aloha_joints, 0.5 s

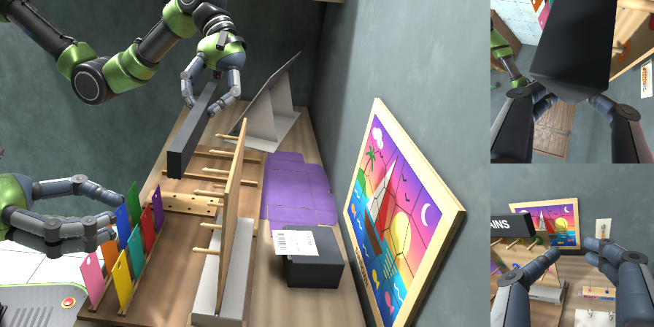R joints 63 8 126 95 -101 47, 474 -482 331, 100 -3 -9, -3 -100 0, 31, tips 0 -25 146, 12 24 147, -12 24 146. L joints -28 51 85 26 -88 -136, 597 -226 363, -29 -69 -66, 95 -27 -14, 13, tips 0 15 144, 12 -14 146, -12 -16 146. Torso joints 586. Base. Camera 565 -845 614, 16 85 -50, 99 -13 9
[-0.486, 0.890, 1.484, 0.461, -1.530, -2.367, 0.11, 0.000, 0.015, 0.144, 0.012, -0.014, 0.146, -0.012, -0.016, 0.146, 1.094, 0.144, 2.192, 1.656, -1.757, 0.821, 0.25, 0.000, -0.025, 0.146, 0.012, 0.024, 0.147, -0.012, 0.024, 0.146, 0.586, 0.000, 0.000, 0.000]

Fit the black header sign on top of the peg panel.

[-0.449, 1.042, 1.112, 0.518, -1.350, -2.483, 0.00, 0.000, -0.014, 0.128, 0.012, 0.011, 0.133, -0.012, 0.011, 0.133, 1.095, 0.144, 2.193, 1.658, -1.758, 0.821, 0.25, 0.000, -0.025, 0.146, 0.012, 0.024, 0.147, -0.012, 0.024, 0.146, 0.585, 0.000, 0.000, 0.000]
